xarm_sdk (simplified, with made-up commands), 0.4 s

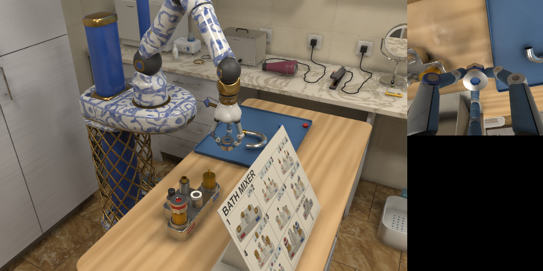R 481 -133 142, -1 1 -100, 66 75 0, 38, tips 0 -27 145, 24 14 145, -23 13 145. Base. Camera 959 -1096 810, -44 74 -52, 86 50 -2
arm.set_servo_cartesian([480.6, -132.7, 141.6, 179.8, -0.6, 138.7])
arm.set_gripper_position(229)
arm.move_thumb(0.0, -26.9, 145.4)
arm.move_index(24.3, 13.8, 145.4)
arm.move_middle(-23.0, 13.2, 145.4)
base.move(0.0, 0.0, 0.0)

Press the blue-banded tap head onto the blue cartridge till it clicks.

arm.set_servo_cartesian([486.1, -231.2, 156.6, 180.0, -0.4, 138.7])
arm.set_gripper_position(142)
arm.move_thumb(0.0, -5.6, 135.5)
arm.move_index(-2.7, -1.8, 130.2)
arm.move_middle(3.5, -2.1, 130.3)
base.move(0.1, 0.1, 0.0)
